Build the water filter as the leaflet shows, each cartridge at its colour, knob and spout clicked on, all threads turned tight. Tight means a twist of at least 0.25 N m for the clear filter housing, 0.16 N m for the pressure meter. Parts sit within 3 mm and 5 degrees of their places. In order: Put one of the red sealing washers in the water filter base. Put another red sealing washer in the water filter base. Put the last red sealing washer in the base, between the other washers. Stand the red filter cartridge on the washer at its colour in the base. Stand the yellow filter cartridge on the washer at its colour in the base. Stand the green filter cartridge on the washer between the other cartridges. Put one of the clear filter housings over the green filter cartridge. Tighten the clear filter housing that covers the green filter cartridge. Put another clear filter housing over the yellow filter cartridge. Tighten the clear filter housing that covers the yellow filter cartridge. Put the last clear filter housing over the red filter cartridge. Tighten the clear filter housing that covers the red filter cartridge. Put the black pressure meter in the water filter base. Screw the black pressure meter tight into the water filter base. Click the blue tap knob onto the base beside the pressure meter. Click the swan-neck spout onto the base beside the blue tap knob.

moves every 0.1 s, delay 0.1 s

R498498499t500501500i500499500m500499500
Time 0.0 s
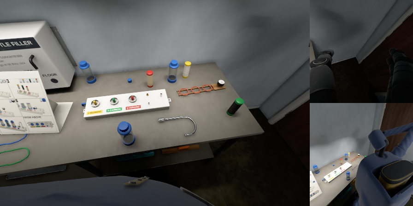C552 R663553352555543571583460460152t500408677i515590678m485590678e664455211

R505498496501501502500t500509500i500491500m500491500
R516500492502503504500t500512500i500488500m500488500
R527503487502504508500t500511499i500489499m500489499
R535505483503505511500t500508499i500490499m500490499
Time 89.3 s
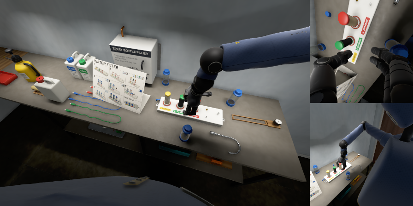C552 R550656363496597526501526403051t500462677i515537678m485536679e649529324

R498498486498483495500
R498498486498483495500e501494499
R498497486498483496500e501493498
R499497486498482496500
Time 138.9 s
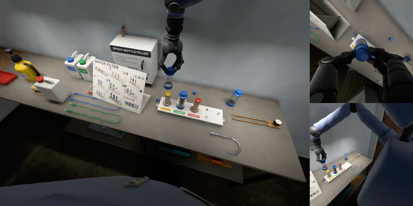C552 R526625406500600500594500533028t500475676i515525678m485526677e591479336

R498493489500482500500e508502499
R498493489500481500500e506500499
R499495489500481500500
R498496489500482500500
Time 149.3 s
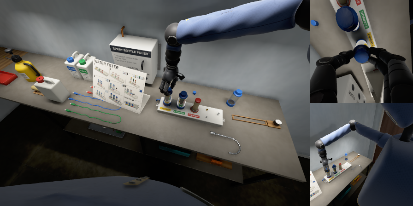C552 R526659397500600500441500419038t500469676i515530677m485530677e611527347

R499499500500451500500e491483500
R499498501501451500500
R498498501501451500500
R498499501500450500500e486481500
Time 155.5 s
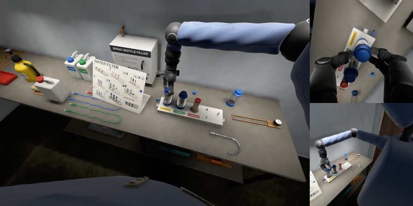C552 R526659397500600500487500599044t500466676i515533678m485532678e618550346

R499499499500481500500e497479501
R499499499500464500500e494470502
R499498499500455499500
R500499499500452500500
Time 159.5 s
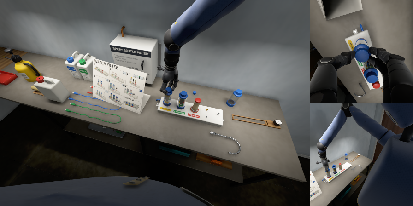C552 R526660397501600501565499576033t500474675i515529678m485530678e579490344

R499499501499553502500
R499499501500553502500
R499499500500552501500
R499499501500552501500
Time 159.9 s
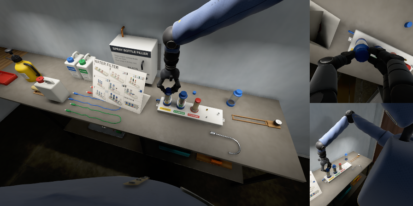C552 R525660397501600500600499499033t500474675i515529678m485529678e595505346

R500499501500552502500
R500499500500552502500e519526501
R501499500501552501500
R501500500501551501500
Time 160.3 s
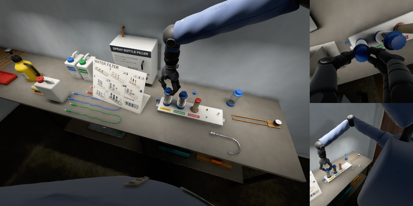C552 R526660398501600499569499428033t500474675i515529678m485529678e603516347

R501500499501550501500e517522499
R501500499501549500500
R501500499501547500500e510514499
R501499498502545500500
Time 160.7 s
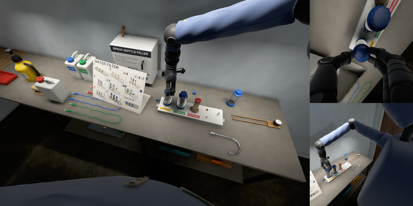C552 R526660398500600499510499400033t500473675i515529678m485529678e608525347

R501499498502544499500e509514499
R501500498501546499500
R501500497501548499500e509516499
R501500497501548499500
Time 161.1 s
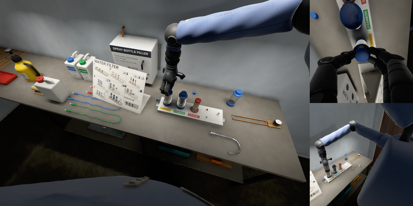C552 R526660398500600499444499417033t500473675i515529678m485529678e612530347

R501500497501549499500
R501500496501549498500
R500500496501549498500e503515500
R499500496500549498500e500513501
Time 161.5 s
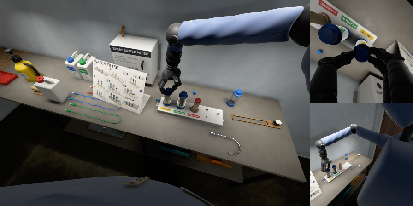C552 R526660397499600500401499486033t500474675i515529679m485530678e616539346

R499500496499548498500e501515501
R499500496499545498500e497511502
R499500496500536498500e492493503
R499500497500529498500e490477503
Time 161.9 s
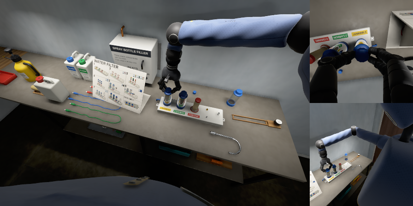C552 R526659397498600500412498548033t500474675i515529679m485530678e618543345

R499499497499526498500e489477503
R498499497498526499500e489484503
R498499497498526499500e489485503
R498499497499522499500e490491503
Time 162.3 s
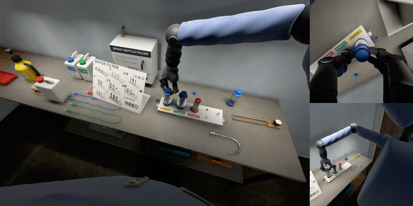C552 R526660397499600501447499585033t500474675i515529679m485530678e615535346

R499499497499511499500
hold
R499499498498500499500
hold
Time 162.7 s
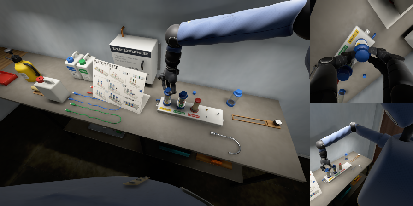C552 R526660397499600502465498594033t500474675i515530679m485530679e614533346

hold
Rt500523490i500477492m500477492
Rt500513495i500485495m500485495
Rt500499500i500497499m500497499
Rt500492501i500503499m500503499
Rt500492501
Rt500493501i500503499
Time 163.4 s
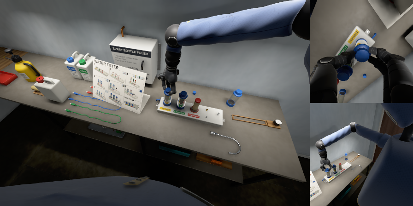C552 R526660397499600501466499594036t500472676i515530678m485531678e613533346

Rt500498500m500501500
Ri500501500
hold
Ri500499500
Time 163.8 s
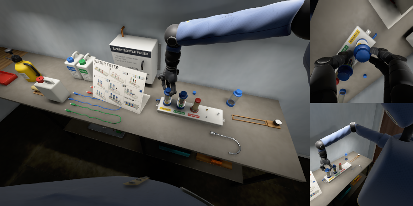C552 R526660396500600500465500594044t500466676i515533678m485533678e613533347

R499499499500492500500
R499499499500473500500
R499499499500456500500e492486501
R499499500500451500500
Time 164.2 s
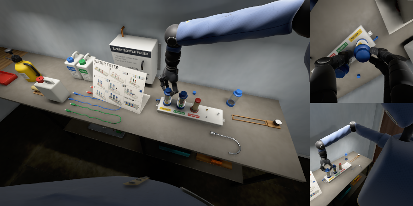C552 R526660396500600500441500581044t500466676i515532678m485533678e612531347

R500498500500450500500e491481500
R500498500500450500500
R500498500500450500500e490482500
R500499500501450500500
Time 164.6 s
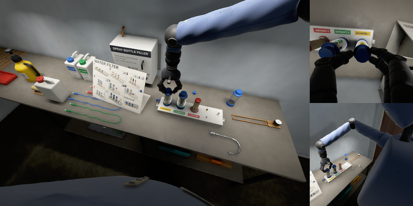C552 R526660397500600499402500517044t500466676i515532678m485533678e609522347

R499499501501450500500t500502500i500498500m500498500e487482500
R499499500500450499500t500511500i500489500m500489500
R498498501500452499500t500505499i500497499m500496499e485482500
R499499500500467500500t500513496i500490497m500489497
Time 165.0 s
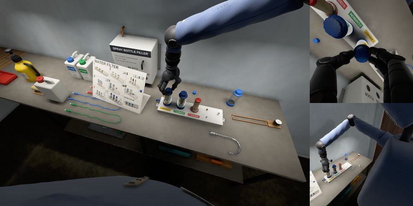C552 R527660397500600500412500453038t500469676i515530678m485531678e603513346

R500499500500487500500t500521491i500483494m500482494
Rt500524490i500480493m500479493
R500499499500502500500
R500499499500517499500
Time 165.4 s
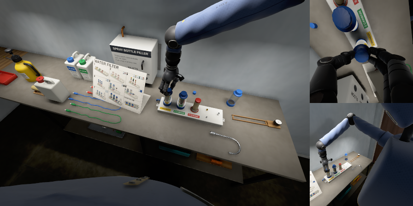C552 R526660397499600499430499429033t500473675i515529677m485530678e601510346

R500499498501537499500t500522491e508516502
R500499498501542499500
R500499498501534499500
R500499498500528499500
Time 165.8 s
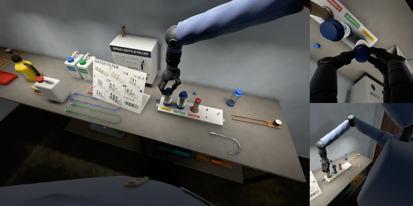C552 R527660397499600500407499464033t500474675i515529677m485530678e605515346

R500499498500527499500e502511502
R500499498500527498500
R499499498500527498500
R500499498500520499500
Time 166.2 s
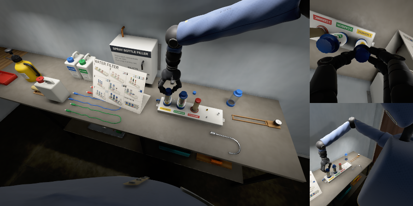C552 R526660397499600500400499509033t500474675i515529677m485530678e608520346

hold
hold
R499499498499522498500e498506502
R499499498499542498500
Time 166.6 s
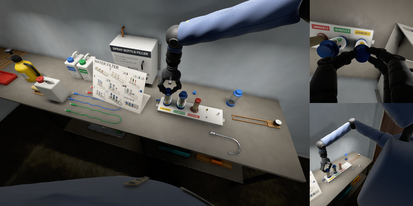C552 R526660397498600500403498524033t500474675i515529678m485530678e610522346

R499499498499541498500
R499499498500533499500
R499499498500528499500e499511502
R499499498499527499500
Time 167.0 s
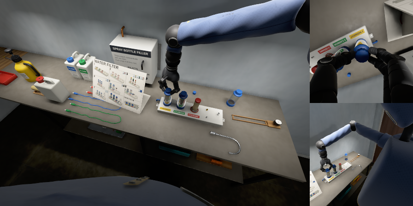C552 R526660397499600501428498569033t500474675i515529678m485530678e613529346

R499498498498527499500
R499498498499526499500
R499498498499517499500
hold
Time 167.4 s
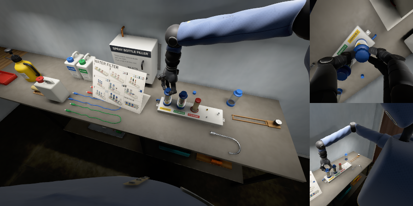C552 R526660396499600501462498593033t500474675i515529678m485530678e614533346

hold
Rm500479493
Rt500516494i500484495m500484495
Rt500503499i500494498m500494498
Rt500494502i500502500m500501500
Rt500492502i500503500m500502500
R499499498499501499500t500491502m500502500
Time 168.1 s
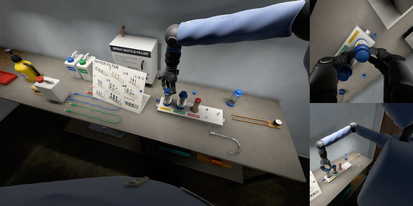C552 R526660396499600501464499593034t500473675i515530678m485531678e614533346

R499499499t500496500
Rt500499500
R499499500500498500500t500501500
R499499499500481500500e495493501
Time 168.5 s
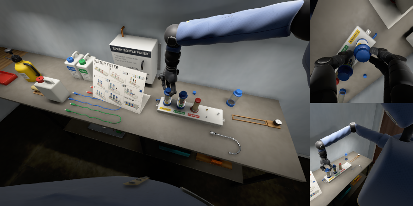C552 R526660396500600500465500594045t500465677i515533678m485533678e613533347

R499498499500461500500
R499498500500452500500e493481500
R500499500500450500500
R500498500500450500500
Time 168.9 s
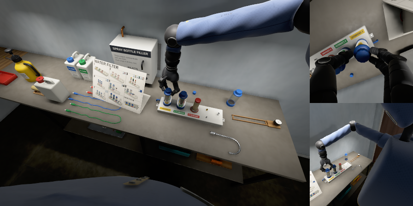C552 R526660396500600500425500567044t500466677i515533678m485533678e611528347

R500499500500450500500e490482500
R500498501500450499500
R499498501500450499500
R499499500500450500500t500509500i500492500m500492500e488483500
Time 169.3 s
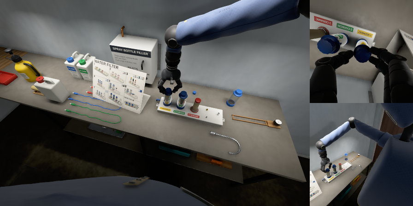C552 R527660397500600500400500496044t500466677i515533678m485533678e606519347

R499499500500450500500t500503499i500499500m500498500
R499498500500460500500t500512496i500491498m500491498
R499499500500480500500t500520492i500485495m500484495
Rt500526489i500480493m500478492e497498500
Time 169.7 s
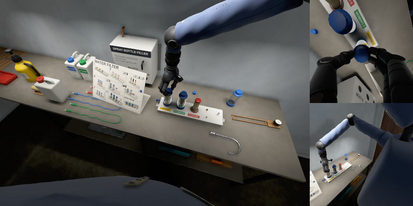C552 R527661397500600500423500437036t500471676i515529678m485530678e601511347

hold
R499499499501510499500t500524490
R499499499501529499500
R499499499501540499500t500523491i500481494m500479493e510518502
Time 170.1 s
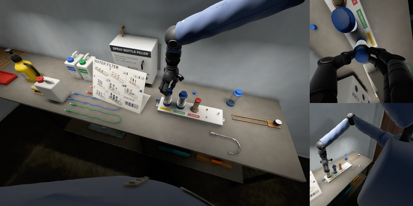C552 R527660397500600499425499433033t500474675i515529677m485530678e601511346

R500499499501537499500t500522491
R499499499501530499500t500523490i500480493m500478492
R499498499500527499500e504510501
R499498499500526499500
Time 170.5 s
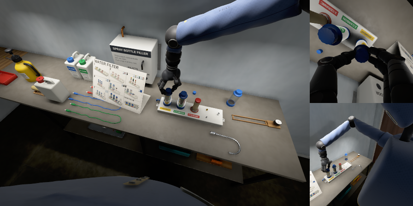C552 R526661397499600500403499476033t500474675i515529678m485530678e607518347

R499498499501527498500
R499498499501522498500
R500498499500512499500
R500498499
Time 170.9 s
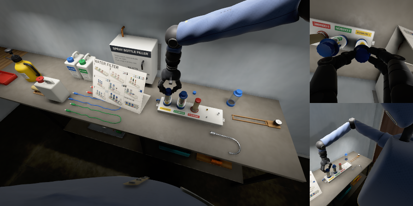C552 R526660397499600500401499515033t500474675i515529678m485531678e609522347

hold
hold
R499498499500521498500e498506502
R499498498500541498500
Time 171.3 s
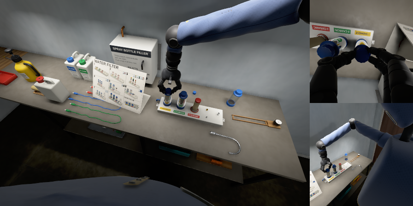C552 R526660397498600500402499522033t500474675i515529678m485531678e610523346

R499498498500540499500
R499498499500531499500e500512502
R499498499499527499500
R499498499499527499500
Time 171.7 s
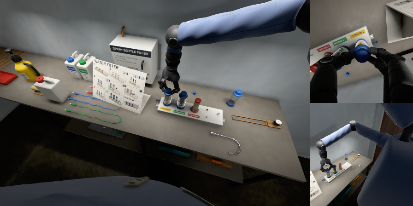C552 R526661396498600501424498565033t500475675i515530678m485531678e613529346

R499498499499526498500
R500498499499525498500e498508502
R500498499499516499500
R500498499499507499500
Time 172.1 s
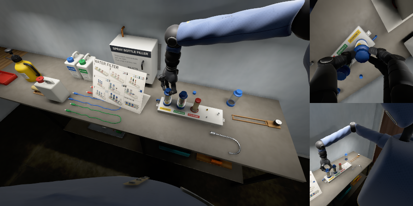C552 R526661396499600501459499591033t500475675i515529678m485531678e614533346

R501498499
hold
Rt500522491
Rt500516494i500484495m500482494
Rt500503499i500495498m500493498
Rt500492502i500503501m500501500
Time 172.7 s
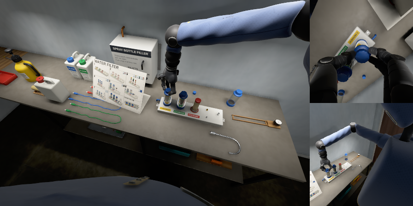C552 R525661396499600501463499593033t500475675i515529678m485531678e614534346

Rt500490502i500504501m500502500
Rt500490502i500504501m500503500
Rt500496501m500502500
Ri500501500
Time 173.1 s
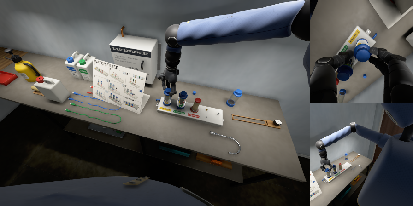C552 R526660396499600500465500594045t500465677i515533678m485533678e613533347

R498499499500497499500t500501500
R498499499500481500500
R498498499500462500500e495485500
R499498499500452500500
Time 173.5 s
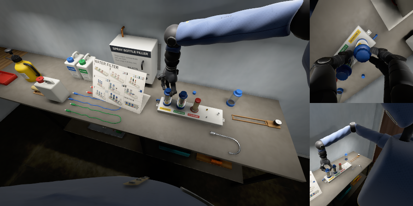C552 R526661396500600500454500589046t500465677i515534679m485534678e613533347

R498498499500450500500
R499499500500450500500e489483501
R500499500500450500500
R499498500500450500500e489481500
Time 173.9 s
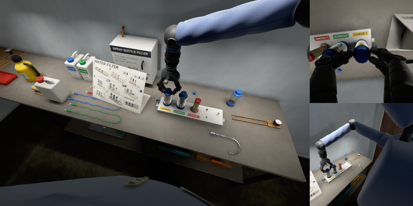C552 R526661396500600500406500534046t500465677i515534679m485534678e609524347

R499499499500450500500
R499498499501455500500
R499499499501473500500e493491500
hold
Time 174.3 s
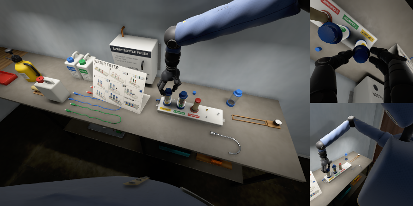C552 R526661396500600500405500470046t500465677i515534679m485534678e605516347

hold
hold
hold
hold
R498498498
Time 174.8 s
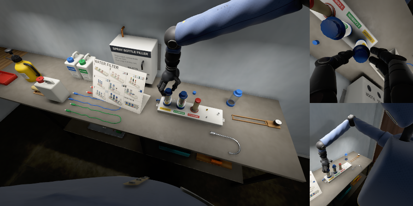C552 R526661396500600500410500456046t500465677i515534679m485534678e604514347

hold
R499499499
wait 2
R500484499500499500500
R504470499500498500500t500497500i500503500m500503500
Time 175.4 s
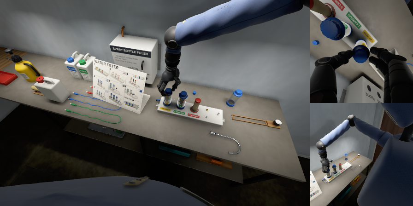C552 R526661396500600500410500456046t500465677i515534679m485534678e604514347

R517466500504495500500
R531472500507491500500e530475480
R539483500510489500500e537481477
R539495500513488499500e538490478
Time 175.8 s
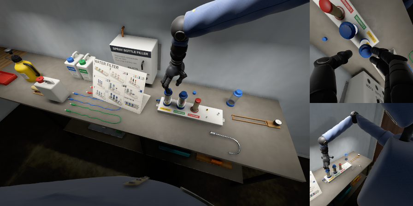C552 R532650396499600504413502451051t500463677i515536679m485536678e613504340

R538500500514488498500e540501479
R538500500513489497500e546513479
R541500500512488495500e547517478
R546500501510487494500e549522475
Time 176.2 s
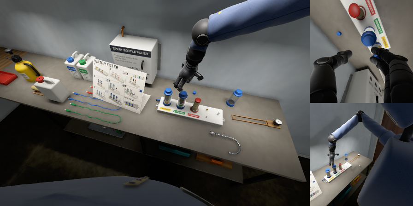C552 R551647398499597525425515436052t500462677i515537679m485537678e630503330

R548500501505487493500e542517475
R550500502502486492500e537517476
R550499503500486491500e535516476
R551500502499487491500
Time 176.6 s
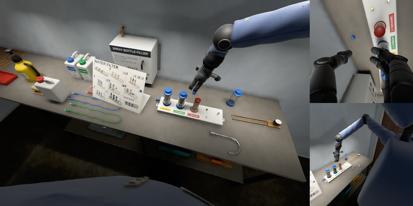C552 R569647399501594534439528426052t500462677i515537679m485537678e648509319

R550500502499487492500e530513475
R550500502500486492500e531518474
R551500501499486491500
R550499502499486491500e523512477
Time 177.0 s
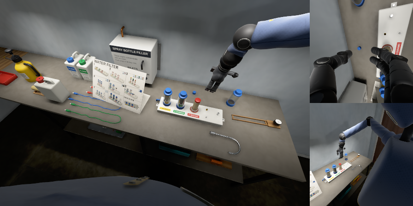C552 R595648400506594534463534413052t500462677i515537679m485537678e662515308

R550499503497486492500e523516477
R550500502494487494500
R546498503491488496500
R540498504488488499500e503506498
